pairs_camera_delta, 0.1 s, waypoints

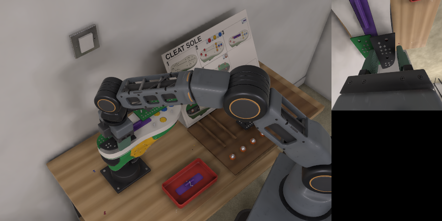R -137 82 1081, 1 64 77, 63 59 -50, 46. Camera 1118, -1 -64 -77

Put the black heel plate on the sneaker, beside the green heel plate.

position x=+0 y=+5 z=+6 rotation rx=+0.0 ry=-0.1 rz=+0.0 grip=-7
